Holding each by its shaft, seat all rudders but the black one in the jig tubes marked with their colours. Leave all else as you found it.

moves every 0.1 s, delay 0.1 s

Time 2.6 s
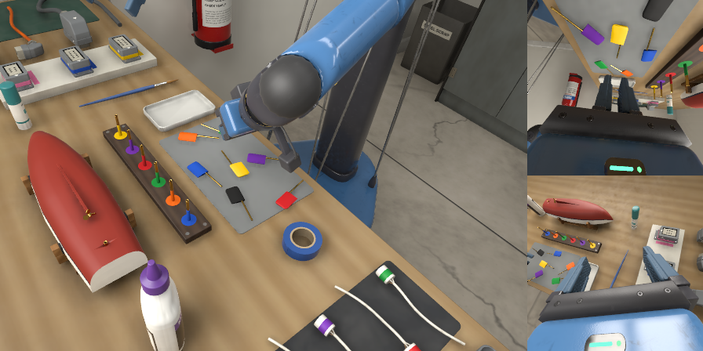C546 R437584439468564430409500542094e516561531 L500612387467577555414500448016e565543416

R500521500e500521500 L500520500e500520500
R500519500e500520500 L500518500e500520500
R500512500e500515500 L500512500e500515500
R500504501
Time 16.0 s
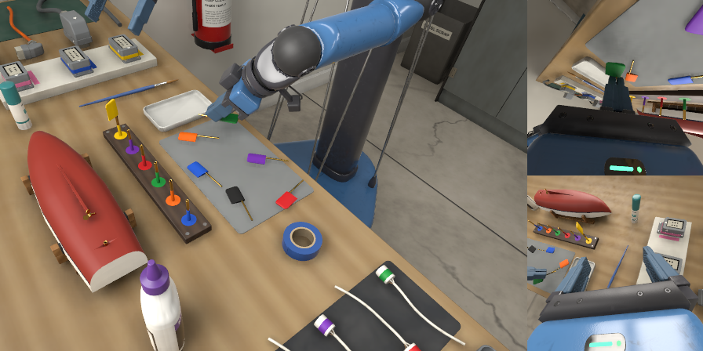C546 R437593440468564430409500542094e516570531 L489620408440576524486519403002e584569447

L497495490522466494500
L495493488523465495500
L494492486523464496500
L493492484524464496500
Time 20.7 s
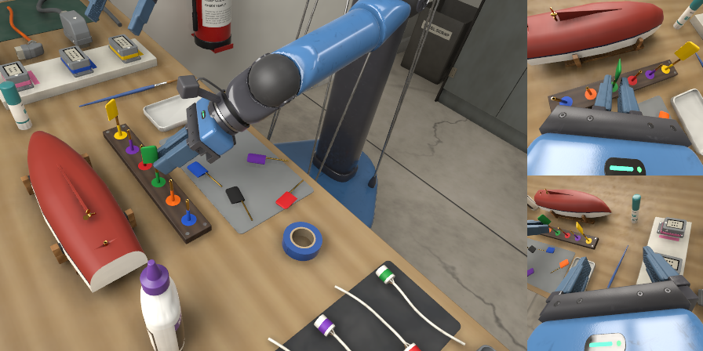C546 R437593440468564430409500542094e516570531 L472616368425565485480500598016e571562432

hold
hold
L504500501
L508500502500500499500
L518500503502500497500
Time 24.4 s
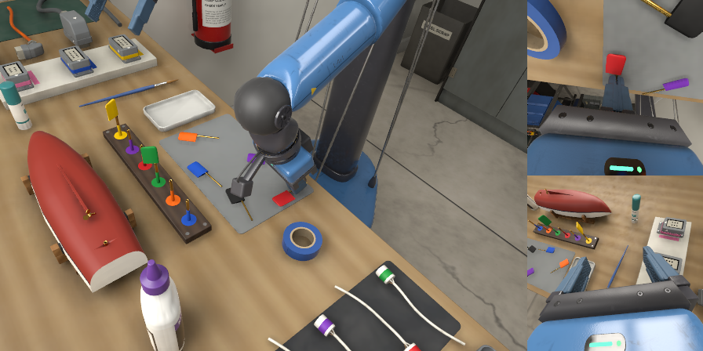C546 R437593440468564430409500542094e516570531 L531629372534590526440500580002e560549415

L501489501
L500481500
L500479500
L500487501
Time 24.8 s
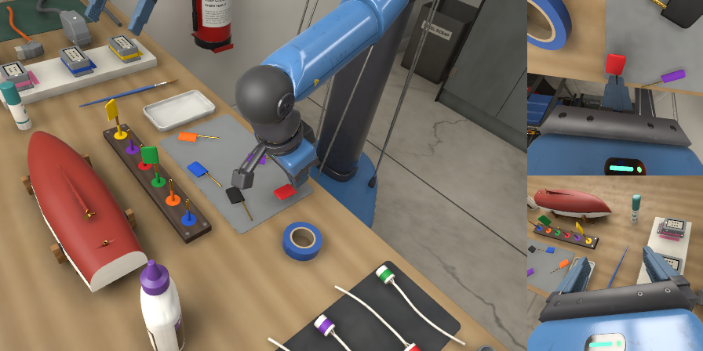C546 R437593440468564430409500542094e516571531 L531623372534591526440500580002e562551416

L501496501
L500499500500500500500
hold
L500500500
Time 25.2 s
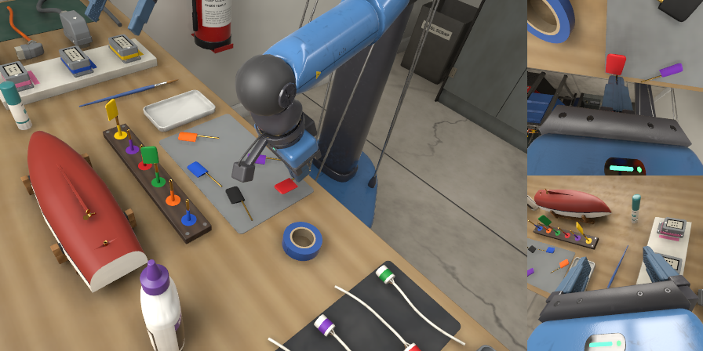C546 R437593440468564430409500542094e516570531 L532621373534591526440500580002e562552417

hold
L497499501500501503500
L493497502499503507500
L486495505499507514500
L480493507498510520500
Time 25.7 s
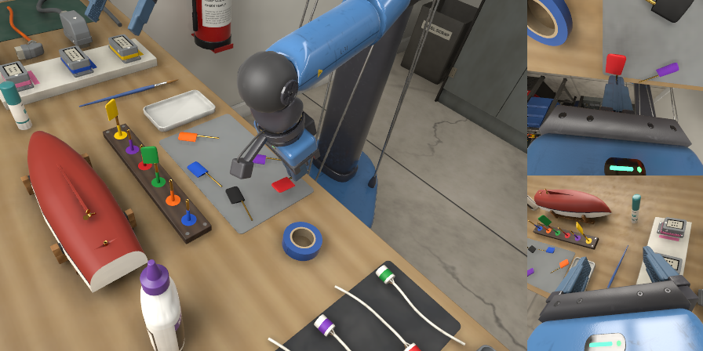C546 R437593440468564430409500542094e516570531 L530621373530592524441497581002e564553419

L473490508497512526500
L466489510495513530500
L461488509494511531500
L457488508493510530500
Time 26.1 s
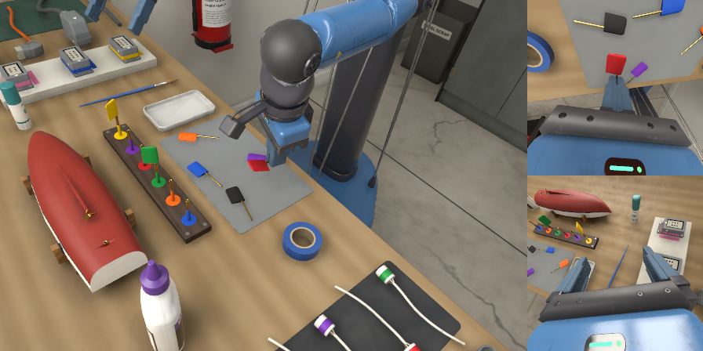C546 R437593440468564430409500542094e516570531 L518617377497598518461483590002e571560427

L454489505492508530500
L452489503491507530500
L450489501490504529500
L448491499489502527500
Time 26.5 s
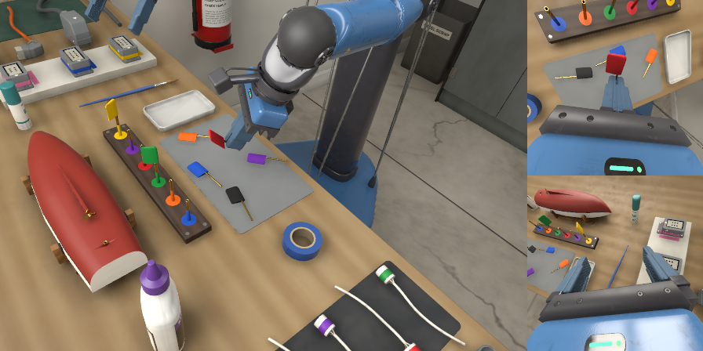C546 R437593440468564430409500542094e516570531 L499612380456589510482481596002e576564434

L449493497489500526500
L451494496489497525500
L456497496489495523500
L464500496490494520500
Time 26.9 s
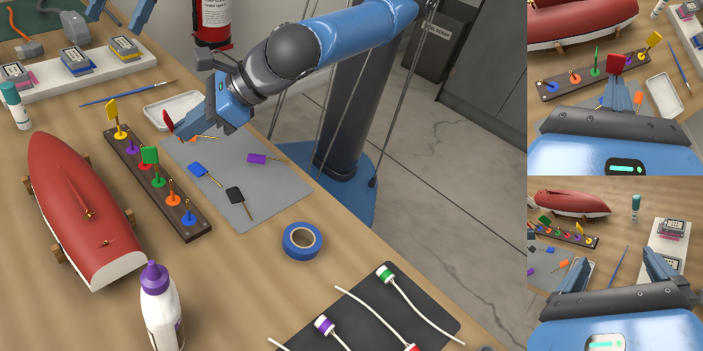C546 R437593440468564430409500542094e516570531 L474608379422563496488492599002e576565438

L474501497492494515500
L483501498494495510500
L491502499496497506500
L497502500498498503500
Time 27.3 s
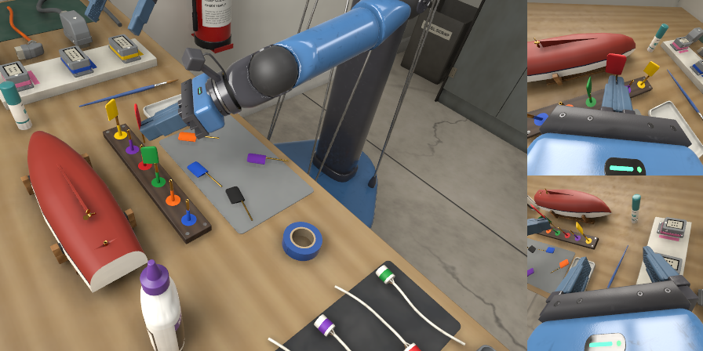C546 R437593440468564430409500542094e516570531 L464608378413546485482499598002e574565439

hold
L500500500
hold
hold
L500501500
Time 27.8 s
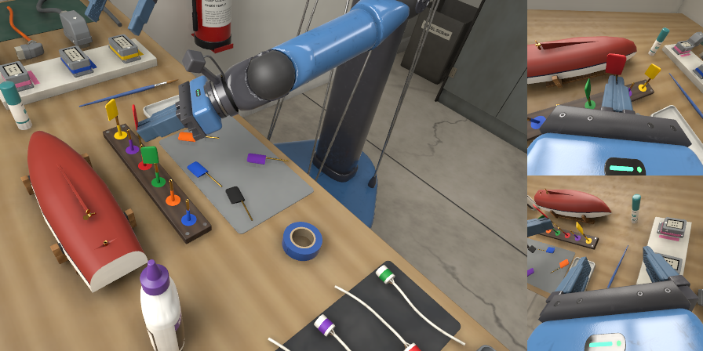C546 R437593440468564430409500542094e516570531 L463609378412544482480500598002e574565439

L500502500
L500504500
L501506500
hold
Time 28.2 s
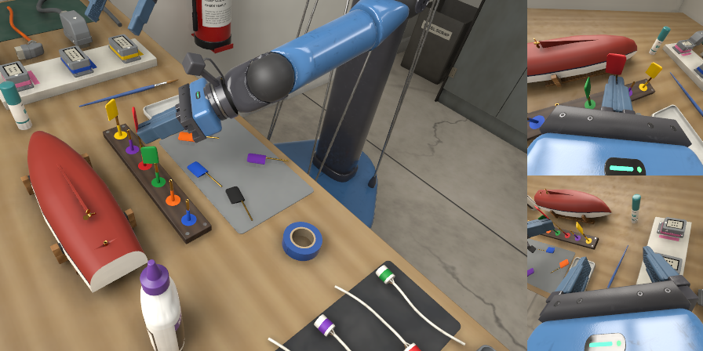C546 R437593440468564430409500542094e516570531 L463610378412543482480500598002e574565439

L500502500
hold
hold
L500503500
L500508500
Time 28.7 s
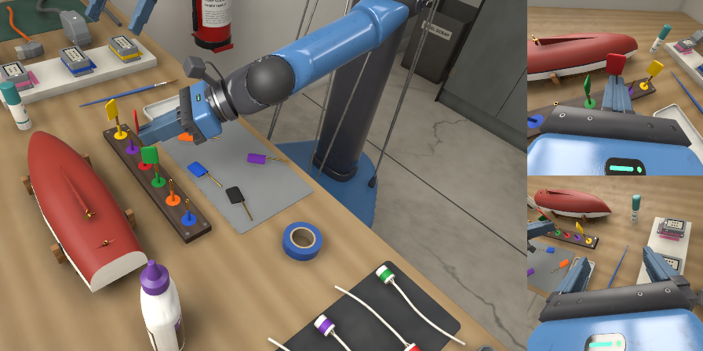C546 R437593440468564430409500542094e516570531 L463611378412544482480500598002e574565439

L500510500
L500510500
L500508500
L500505500500500500514
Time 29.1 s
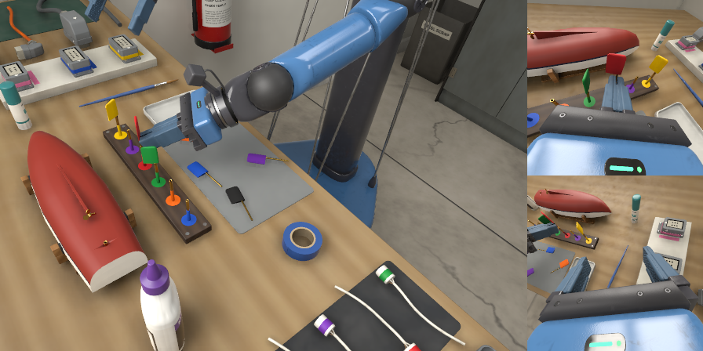C546 R437593440468564430409500542094e516570531 L463615378412543482480500598002e573564438

L500502500
hold
hold
hold
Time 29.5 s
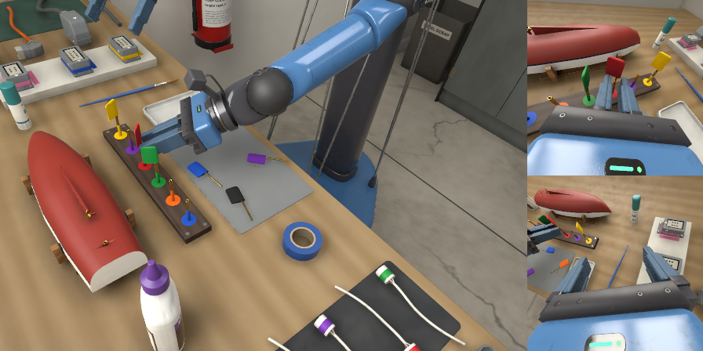C546 R437593440468564430409500542094e516570531 L463616378412543482480500598016e572564437

hold
hold
hold
hold
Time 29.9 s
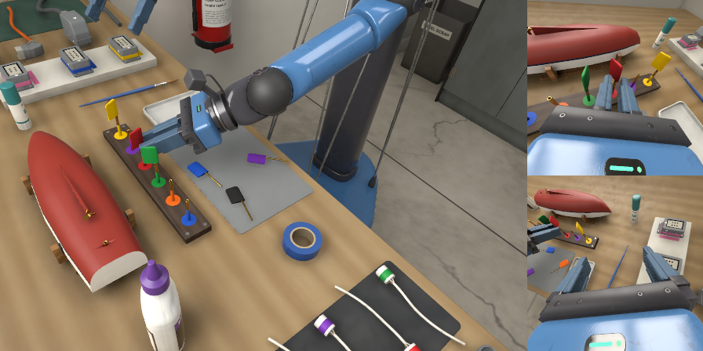C546 R437593440468564430409500542094e516570531 L463616378412543482480500598016e572564437

hold
L504500501
L508500502
L516500503500503498500
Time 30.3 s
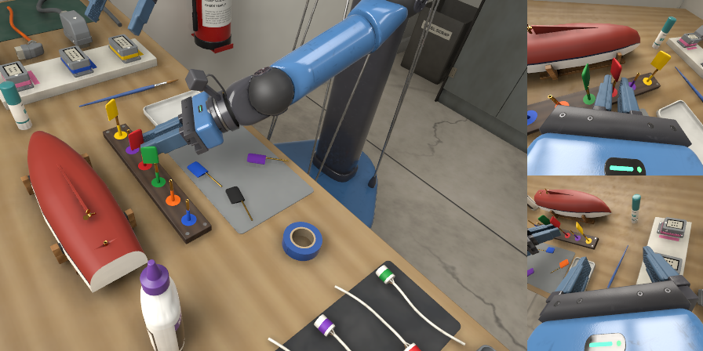C546 R437593440468564430409500542094e516570531 L464616378412544482480500598016e573564438

L524500505500507495500
L530501507500512489500
L532501507500517484500
L535503507501520478500
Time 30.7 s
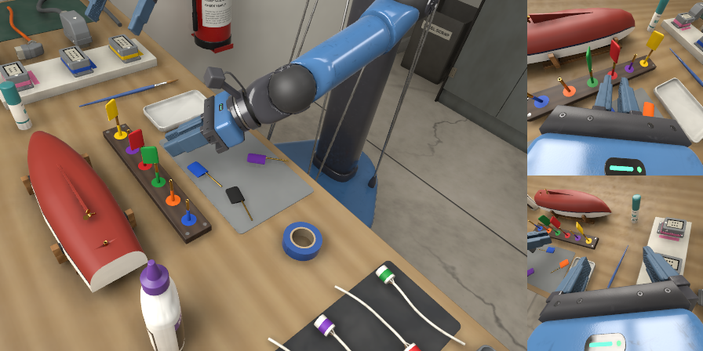C546 R437593440468564430409500542094e516570531 L475617380416554494494502600016e579566440

L538504508501519473500
L540503509500516469500
L541502509500513467500
L541502509499510466500
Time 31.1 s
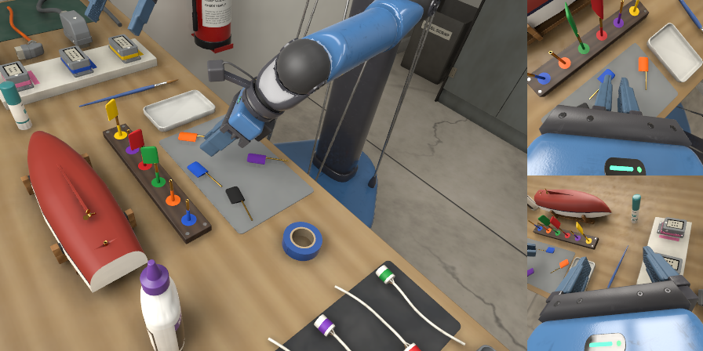C546 R437593439468564430409500542094e516570531 L492618384445583512520499598016e578566437

L540502510497506464500
L538502509495502463500
L535503509494499463500
L530503509493496465500
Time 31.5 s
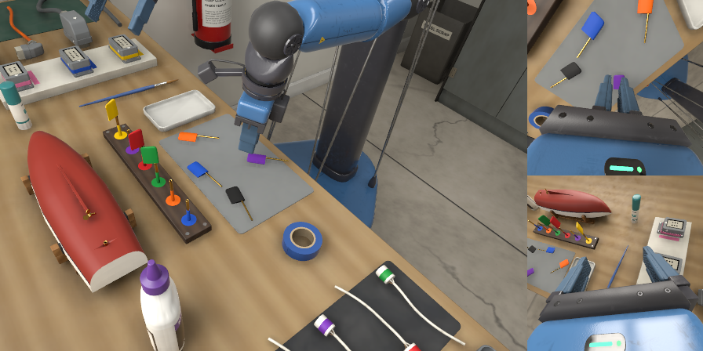C546 R437593440468564430409500542094e516570531 L510619387496600509524493597016e573564436

L524503508491494467500
L516503506491493473500
L510502505492494479500
L505501503495496487500
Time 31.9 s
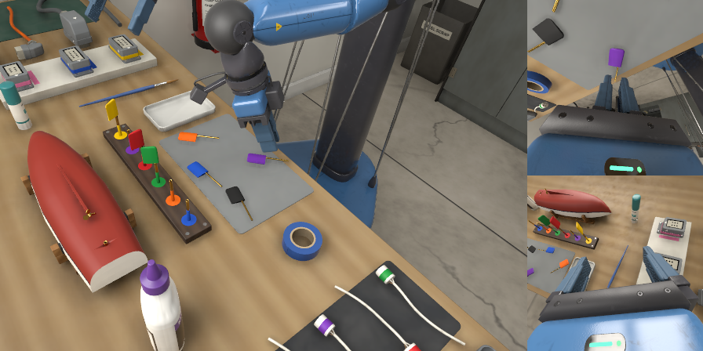C546 R437593440468564430409500542094e516570531 L519621390538592498512497599016e564561436

L501500501498498494500
L500500500499499498500
L500500500
hold
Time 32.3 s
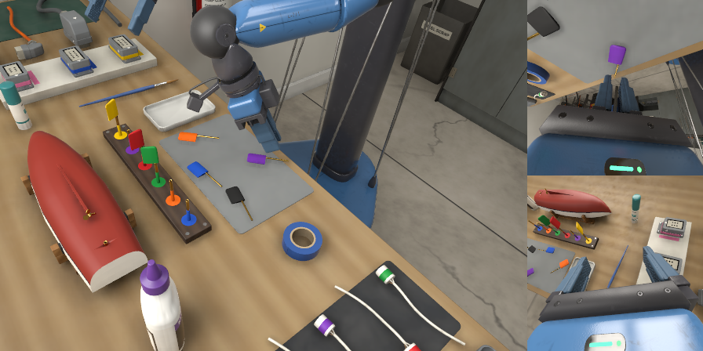C546 R437593440468564430409500542094e516570531 L520621390546588496509500600016e560558435

hold
L501506500
L502512500
L502515500
L502514500
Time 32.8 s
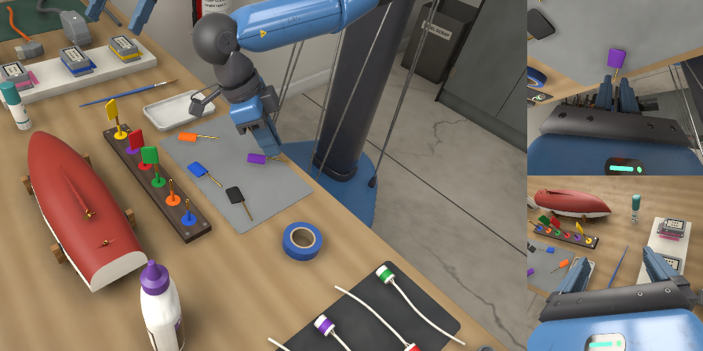C546 R437593440468564430409500542094e516570531 L521625391546588496509500600016e560559435

L502511500500501500500
L501507500
L500503501500500500500
hold
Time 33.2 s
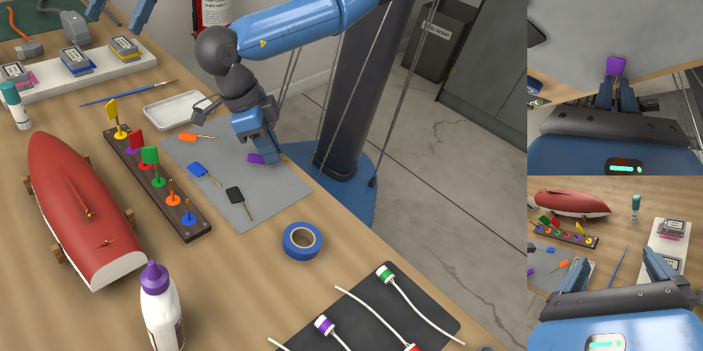C546 R437593440468564430409500542094e516570531 L521629390547588495510500600016e559558435

L500502500
L500502500500500500484
hold
hold
hold
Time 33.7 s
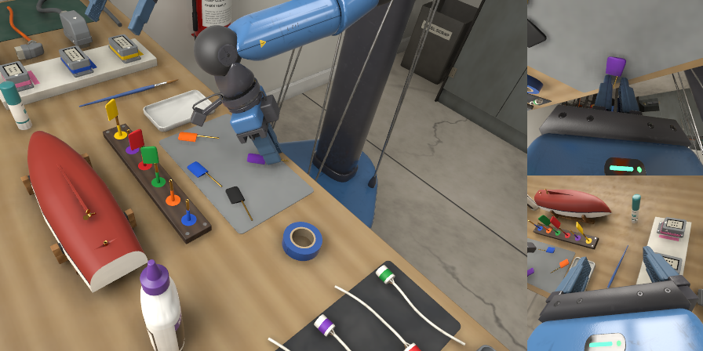C546 R437593440468564430409500542094e516570531 L521629391547588496509500600010e559558435

hold
hold
L501501500
L501496500
L501489500
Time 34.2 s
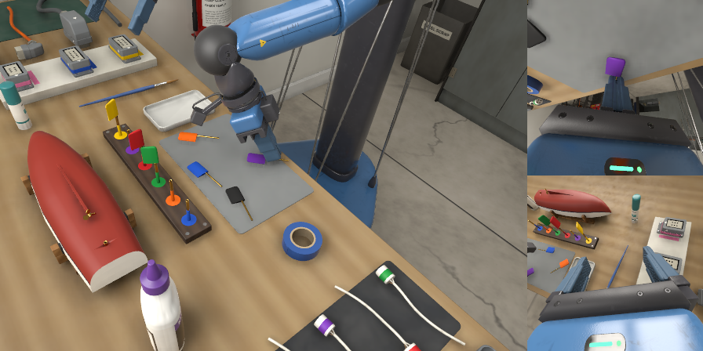C546 R437593440468564430409500542094e516570531 L521629391547588495509500600002e559558435

L500482500
L500479500
L500486500
hold
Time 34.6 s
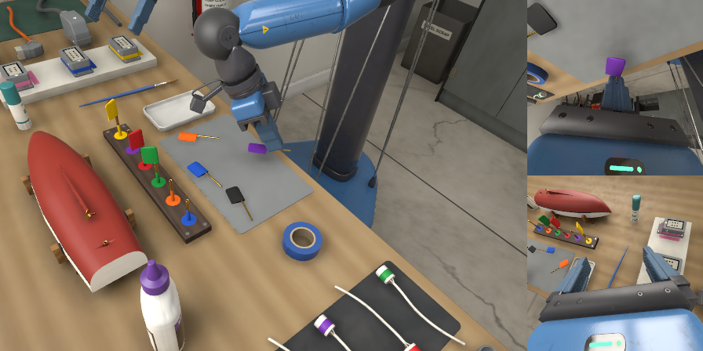C546 R437593440468564430409500542094e516570531 L521621390546589495509501600002e561559436

hold
L500500500
L499500500500500501500
L496498501501501504500
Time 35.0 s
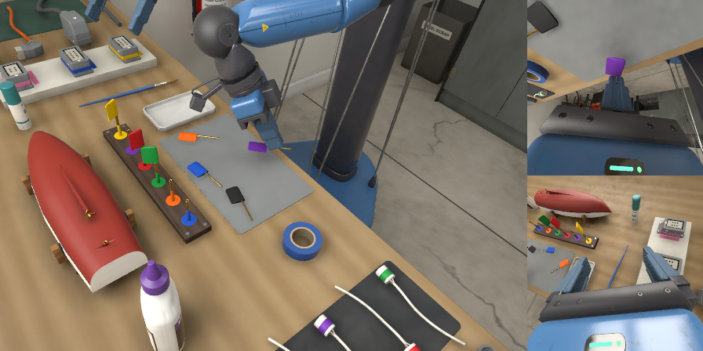C546 R437593440468564430409500542094e516570531 L521621390546589495509500600002e561559436

L490496501501502508500
L480493500501503515500
L470490499502504522500
L460488498502504528500
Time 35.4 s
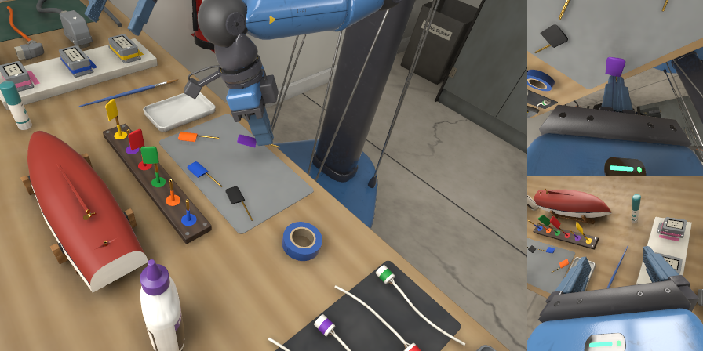C546 R437593440468564430409500542094e516570531 L514619391530595496513500599002e563560437

L452486498502503531500
L448485497501501533500
L448486497501499533500
L448487497501497533500
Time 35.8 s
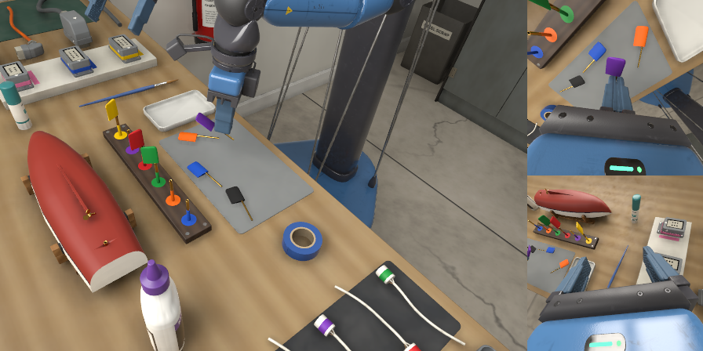C546 R437593440468564430409500542094e516570531 L493613390484599498515504599002e567562437

L447488496501495533500
L448490496501492533500
L451492496501490532500
L458495497501488530500
